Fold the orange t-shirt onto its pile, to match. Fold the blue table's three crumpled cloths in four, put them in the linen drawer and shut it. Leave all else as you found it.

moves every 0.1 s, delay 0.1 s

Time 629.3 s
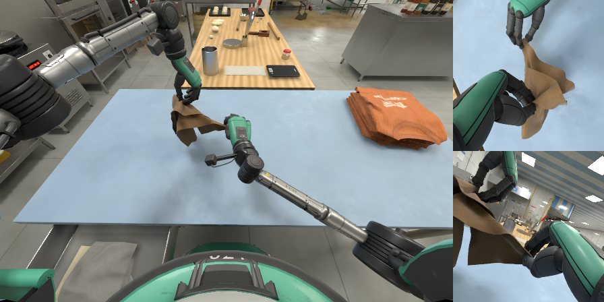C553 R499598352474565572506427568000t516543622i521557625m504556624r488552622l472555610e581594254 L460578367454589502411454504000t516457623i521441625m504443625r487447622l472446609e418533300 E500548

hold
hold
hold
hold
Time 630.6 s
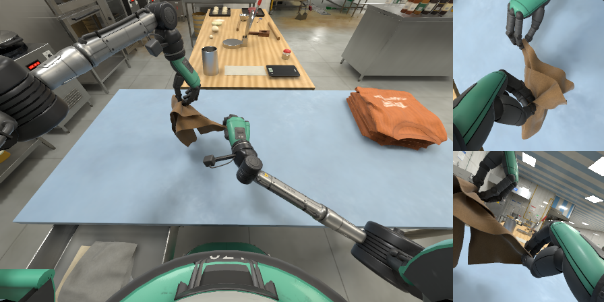C553 R497598351474565572505427568000t516543622i521557625m504556624r488552622l472555610e580595254 L458578366454589502412454504000t516457623i521441625m504443625r487447622l472446609e416534299 E500548

R492500492 L491500492
R490501491501500499500 L489500491
R489501490501500499500 L488501490e484497493
R488501489500500498500 L488501490e484498492
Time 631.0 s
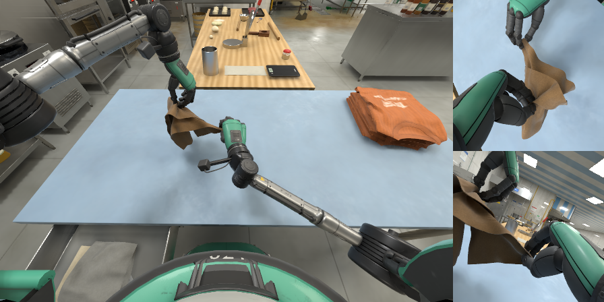C553 R493598347475565572504426568000t516543622i521557625m504556624r488552622l472555610e578597253 L454578362454589502412454504000t516457623i521441625m504443625r487447622l472446609e410534296 E500548

R488501489 L488500490
R488501489500499499500 L487500489
R488501489500499499500e495501500 L487501489
R489500490500499498500 L488501490
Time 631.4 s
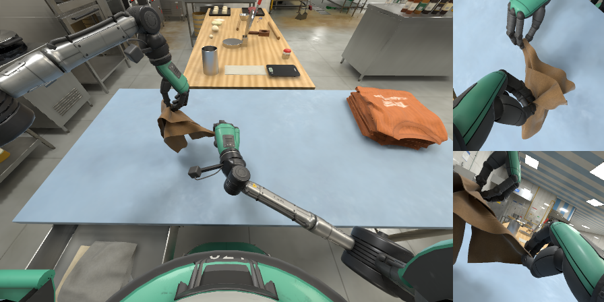C553 R488599343476565572502427568000t516543622i521557625m504556624r488552622l472555610e574598253 L449578358454589502412454504000t516457623i521441625m504443625r487447622l472446609e403534293 E500548

R489500491 L489500490
R490501491500500499500 L489500491
R491501491501500499500 L490501491
R492501492 L492501492
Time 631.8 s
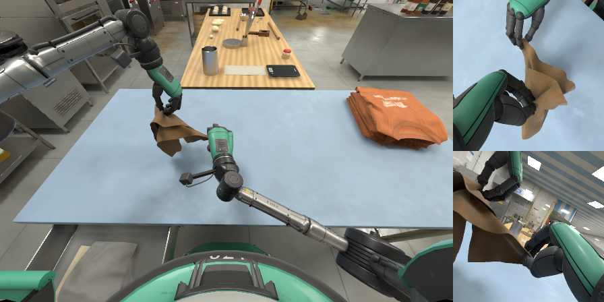C553 R483599339477566572500426568000t516543622i521557625m504556624r488552622l472555610e571599252 L444579354454589502412454504000t516457623i521441625m504443625r487447622l472446609e398535289 E500548

R493500494500500499500 L493500494
R495500496 L495500496
R498501497 L497500497
R503502499500499498500 L502502499
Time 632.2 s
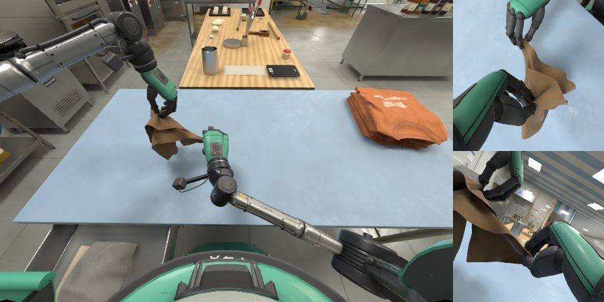C553 R481599337478566572500426567000t516543622i521557625m504556624r488552622l472555610e570600252 L442579352454589502412454504000t516457623i521441625m504443625r487447622l472446609e396535288 E500548

R508503500500499497500 L507504501
R511503502501499497500 L511505502
R512504502501499496500 L512506502
R513504502501498496500 L512507502
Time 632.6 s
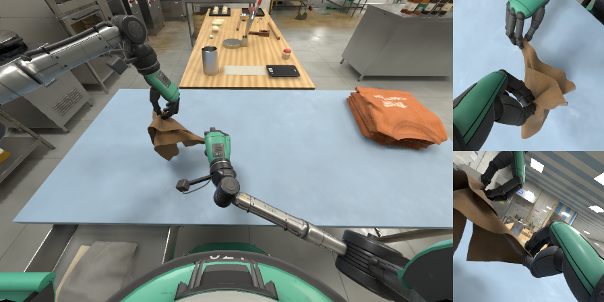C553 R483600337479566572496426567000t516543622i521557625m504556624r488552622l472555610e572599251 L444581352454589502411454504000t516457623i521441625m504443625r487447622l472446609e397536289 E500548

R514504502500498496500 L513507502
R515505502500499495500 L514507502
R516505502501499495500e516493501 L516508502
R517505502501499496500e517492501 L516508502
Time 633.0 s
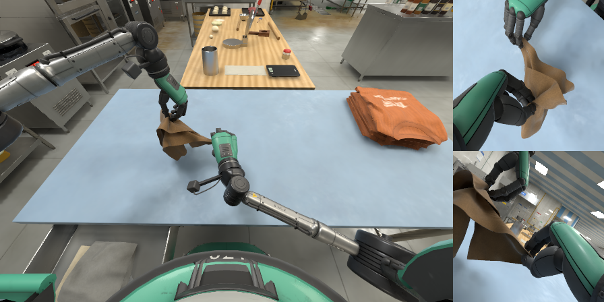C553 R490603338482567572489426566000t516543622i521557625m504556624r488552622l472555610e580596251 L451585353454589502412453504000t516457623i521441625m504443625r487447622l472446609e402538292 E500548

R517504502500499497500 L517507502
R517504502 L517507503501500499500
R518505502 L517507503
R518505502 L517507502500500498500
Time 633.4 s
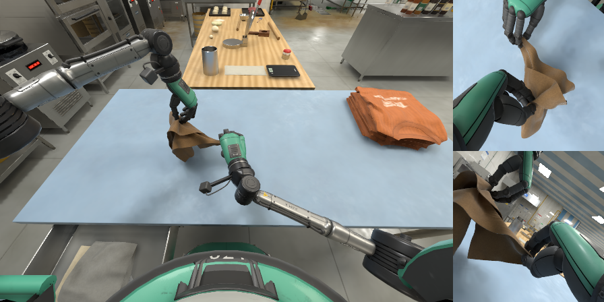C553 R497605339484567572486426566000t516543622i521557625m504556624r488552622l472555610e586594250 L458588354454589502411454504000t516457623i521441625m504443625r487447622l472446609e406539294 E500548

R518504501 L517506502
R518504501 L517506503500500499500
R517504502 L517506503500500499500e511500505
R517504502 L517506502500500498500e510500505
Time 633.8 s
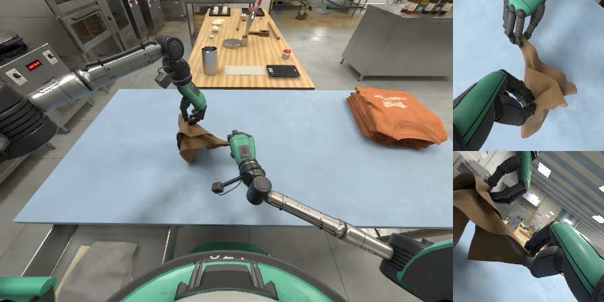C553 R504606339484567572486426566000t516543622i521557625m504556624r488552622l472555610e591592248 L465591355456590502410456504000t516457623i521441625m504443625r487447622l472446609e410541296 E500548

R517503501 L516505502
R516503500 L515506502500501499500
R515502501e512491497 L515504503
R515502501e511491498 L514504503501500499500
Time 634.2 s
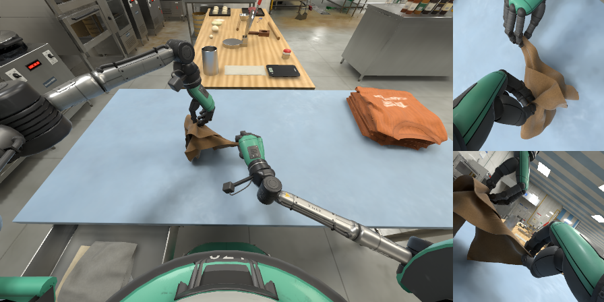C553 R511608340484568572486426566000t516543622i521557625m504556624r488552622l472555610e596589246 L472593356457590501410457505000t516457623i521442625m504443625r487447622l472446609e415541298 E500548

R514502501e510493497 L514504502501500498500
R512502500e508494497 L512504501
R510502500 L510502501500500499500
R506501500 L506501501
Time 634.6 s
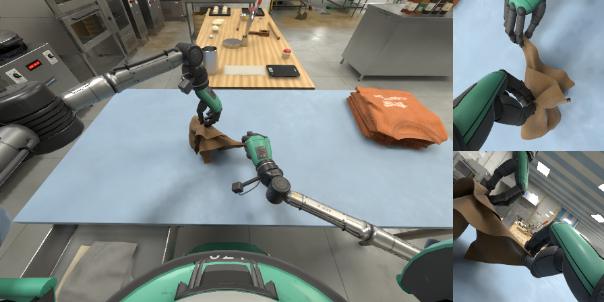C553 R517609340484567572486426566000t516543622i521557625m504556624r488552622l472555610e601585244 L478595357459591502409459504000t516457623i521442625m504443625r487447622l472446609e419542300 E500548

hold
hold
hold
hold
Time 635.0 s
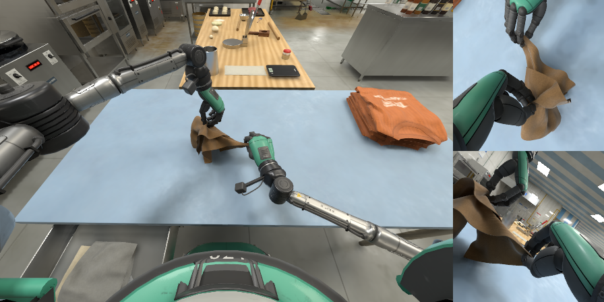C553 R518610341484568572486426566000t516543622i521557625m504556624r488552622l472555610e601585244 L479596357459591502409459504000t516457623i521442625m504443625r487447622l472446609e420542300 E500548

hold
hold
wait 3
R498499500 L497500501500500499500
R496499501 L495501502
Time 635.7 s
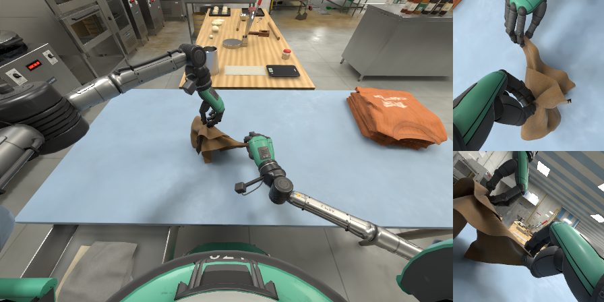C553 R518609341484568572486426566000t516543622i521557625m504556624r488552622l472555610e601585244 L479596357460591502409460504000t516457623i521442625m504443625r487447622l472446609e420542300 E500548

R495499501 L492501503500499498500
R494498502 L491501504500498497500
R492498502 L489502504500498497500
R491498502 L489502505500499496500
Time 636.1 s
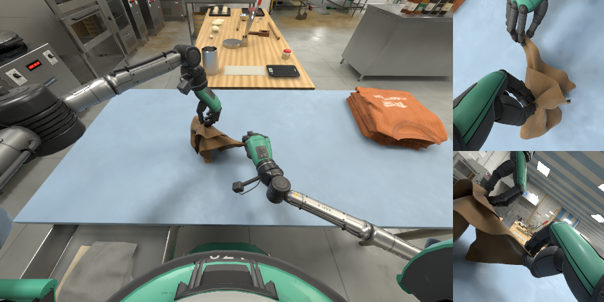C553 R516609341484567572486426566000t516543622i521557625m504556624r488552622l472555610e600586245 L476596358462593501407462503000t516457623i521442625m504443625r487447622l472446609e418543299 E500548

R491498502 L488503506501499496500
R490497503 L486504506501499496500
R489497504 L485504506500499496500
R488497504 L485504507500498495500
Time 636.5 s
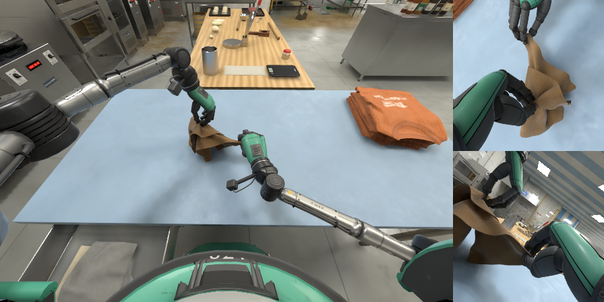C553 R511608343484568572486426566000t516543622i521557625m504556624r488552622l472555610e595589248 L471598361468595501405468501000t516457623i521441625m504443625r487447622l472446609e413545297 E500548

R488498503 L485505507501498495500
R488498504 L483506507501498495500
R488498504 L483505508500498494500
R486497504e490504509 L484506508500498494500
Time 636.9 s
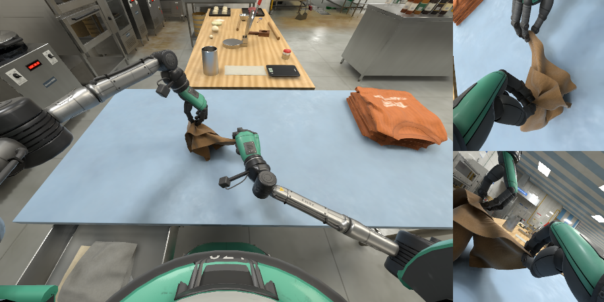C553 R507607344484568572486426566000t516544622i521557625m504556624r488552622l472555610e592591249 L465600364475597501403475499000t516457623i521442625m504443625r487447622l472446609e411547295 E500548

R486498505e489503509 L484507508500498494500
R487498506e489503508 L484507508501498495500
R487498505500499501500 L484507508501498495500
R487498505500498501500 L484508507500497495500
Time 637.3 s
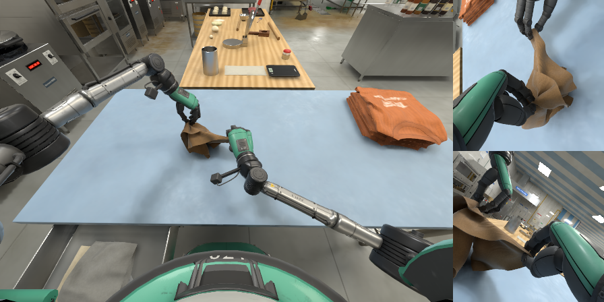C553 R501607347484568572486426566000t516544622i521557625m504556624r488552622l472555610e586593254 L458604368484599501401484495000t516457623i521442625m504443625r487447622l472446609e408550293 E500548

R487497505500496501500 L484508508500497495500
R488498505500496501500 L484508508500497495500
R488498506500496501500 L485508508500498495500
R488498506500496501500 L485509507500498495500
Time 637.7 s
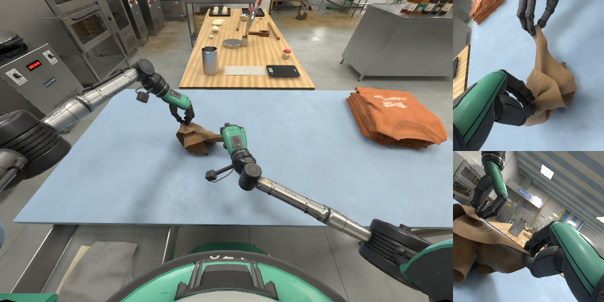C553 R495606349479567571484426565000t516544622i521557625m504556624r488552622l472555610e583593257 L451607371492600500401492491000t516457623i521442625m504443625r487447622l472446609e409552293 E500548

R489499506500496501500 L486509507500498496500
R490499505500496501500 L487509507500497496500
R491499505500496501500m500498500 L488508507500498496500
R491498505500497501500 L488508506500498497500
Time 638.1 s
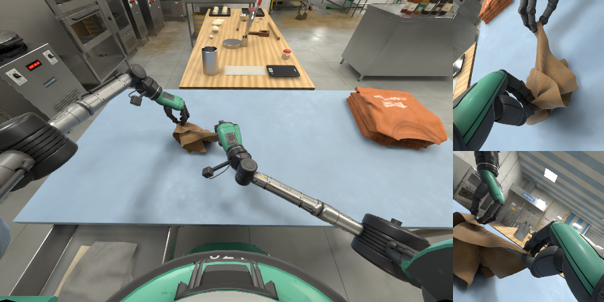C553 R490606352474567570481426564000t516544622i521557625m504556624r488552622l472555610e581593259 L446611374499600499401499488000t516457623i521441625m504443624r487447622l472446609e411553294 E500548

R491498505500497501500l500499500 L490508506500498497500
R492498505500497501500i500491497m500498499 L490507505500498497500
R494499504 L492506505501499497500
R495500503499498501500 L492506504501499498500
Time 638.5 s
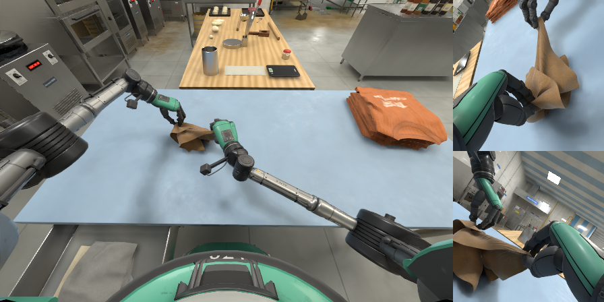C553 R486605354471567569479426563000t517544622i521557625m504555624r488552622l472554610e579593261 L443614376504600499401504485000t516457623i521441625m504443624r487447622l472446609e414554295 E500548

R495499503 L494505503500499498500
R496499502500498500500 L495503503500499499500
R498499501e501498504 L497502502
Re502498503
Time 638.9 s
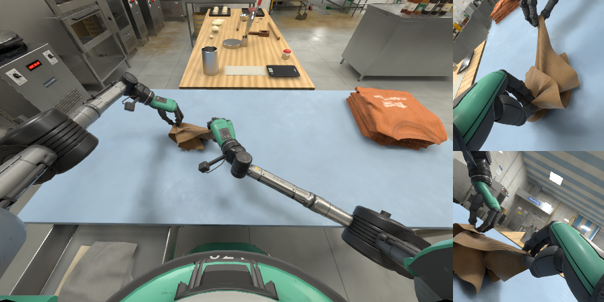C553 R484605355469567567478426564000t517544622i521557625m504555624r488552622l472554610e577592263 L440616378507600500402507484000t516457623i521441625m504443624r487447622l472446609e419553297 E500548

L500500500500500500500
hold
hold
hold
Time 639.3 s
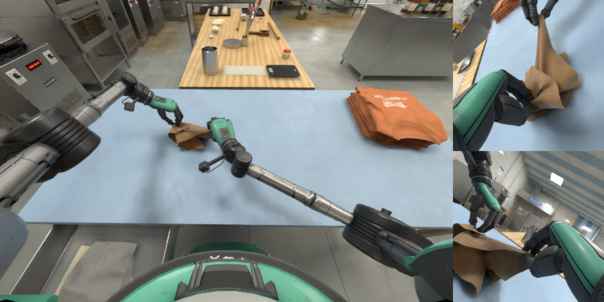C553 R484605355469567567478426563000t517544622i521557625m504555624r488552622l472554610e578592263 L440616378507600500402507484000t516457623i521441625m504443624r487447622l472446609e420553297 E500548

R500498501
R500497502500499500500
R500495503500497500500
R500494504500497500500
R500493505499496501500
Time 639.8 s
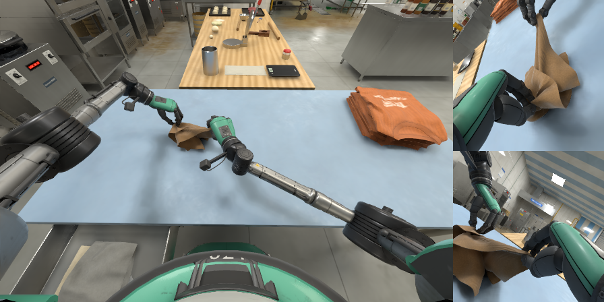C553 R484604356467567566476426563000t517544622i521557625m504555624r488552622l472554610e578591264 L440616378507600500402507484000t516457623i521441625m504443624r487447622l472446609e420553297 E500548

R500493506499496501500
R500492507500495500500
R499492507500494500500
R499491508499494500500 Lt500493498i499508498m500502500r500498500l500498500
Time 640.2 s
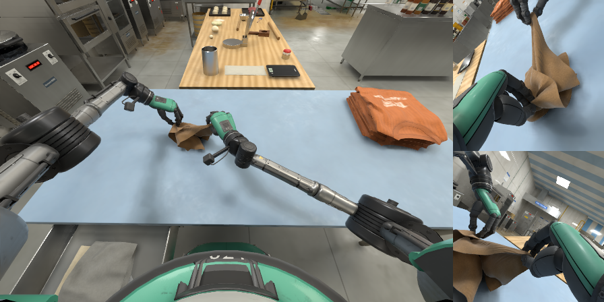C553 R483601359462567563472426561000t517544622i521557625m504555624r488552622l472554610e580587269 L440616378507600500402507484000t516457623i521441625m504443624r487447622l472446609e420553297 E500548

R499490509499494501500 Lt499503500i500502499m500499500r500495500l500494500
R500490509500493501500 Lt499509502i500498500m500496501r500492500l499492500
R500490509500493500500 Li500499500m500497501r500495500l500495500
R500489510499492500500 L500498499t499510501i500494500m500494500r500493500l500494500
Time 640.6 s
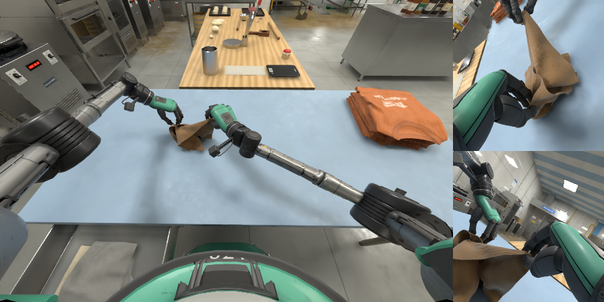C553 R483597363456567559467426559000t517544622i521556625m504555624r488552622l472554610e582584272 L440616378507600500402507484007t515463624i521441625m504441625r487441622l472439609e420553297 E500548

R500489511499492501500 Lt500504500i500498500m500498500r500498500l500498500
R501489511499492501500 L500498500t500506500i500495500m500495500r500494500l500494500
R500490511499492500500 L500498500t500502500i500498500m500498500r500498500l500497500
R501490512499492500500 L501497500t500505500i500495500m500494500r500494500l500494500
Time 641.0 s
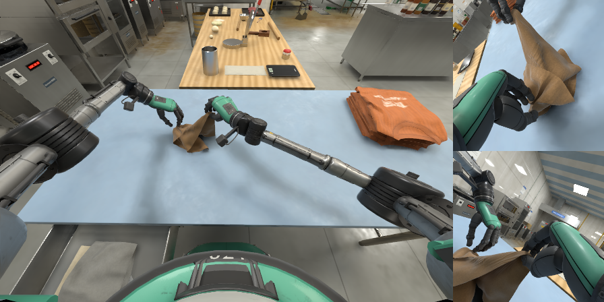C553 R482593367449568553461427556000t516544622i521556625m504555624r488552622l472554610e585576278 L440616378507600500402507484019t515470624i521436625m504436625r487436622l472434610e419553297 E500548

R501490511499492501500 L500497500t500502500i500498500m500498500r500498500l500498500
R501490511499492501500 L500497500t500505500i500495500m500495500r500495500l500495500
R501490511500492500500 L500497499
R502491511500492500500 L500496499500502500500
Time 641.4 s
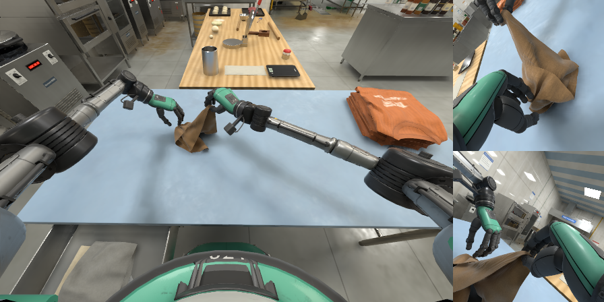C553 R482589372442568545454427551000t516544622i521556625m504555624r488552622l472554610e586565286 L440614378507600500402507484030t515475624i521431625m504431625r487430622l472428610e418553297 E500548

R502492511499492501500 L501496498500504501500t500502500
R502492511499492501500 L503495497500505501500i500499500m500499500
R502492511499492500500 L503494496500504502500
R502492511499493500500 L503493495500504501500
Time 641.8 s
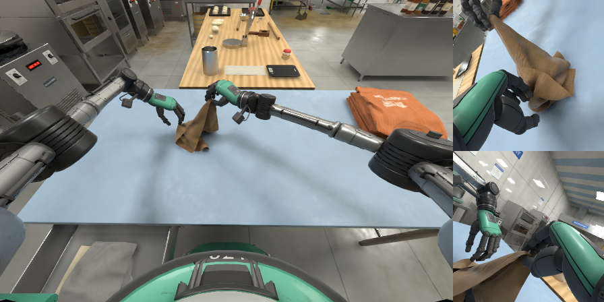C553 R483586377437568537449428546000t516544622i521556625m504555624r488552622l472554610e584557290 L440613377505600499401505490033t514477624i521429625m504429625r487429622l472427610e418552297 E500548

R503492510499493500500 L503493494500504501500
R503493509500493500500 L504492493500505501500
R503494509500494500500 L505491492500504501500e488497496
R502495508499495500500 L506491492500504501500e487497495
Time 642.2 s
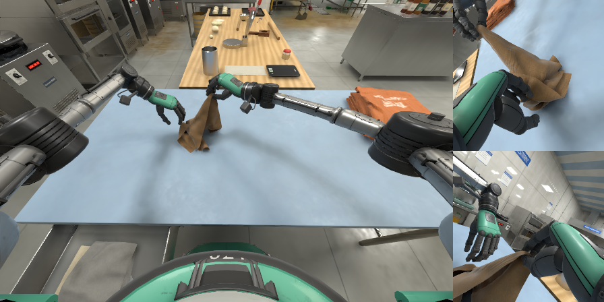C553 R484583380434568531445428542000t516544622i521556625m504555624r488552622l472554610e582553293 L442610374504600499400504496033t514477624i521429625m504429625r487429622l472427610e415552296 E500548

R502494508499495501500 L505491491500504501500r500499500l500499500e488498495
R503496507499495501500 L505491491500504501500
R502495507500495500500 L506490491500504501500
R502497505500496500500 L506490491500504501500
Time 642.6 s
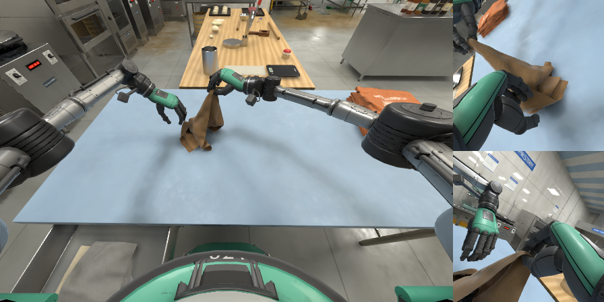C553 R485581383431568525442428539000t516544622i521556625m504555624r488552622l472554610e578550296 L444606371502600500400502501033t514477624i521429625m504429625r487428622l472426610e410551293 E500548

R502497504500497500500 L506490490500504500500
R502498504500498500500 L505490491500503500500
R501498503500498500500 L505492491500503501500
L503495494
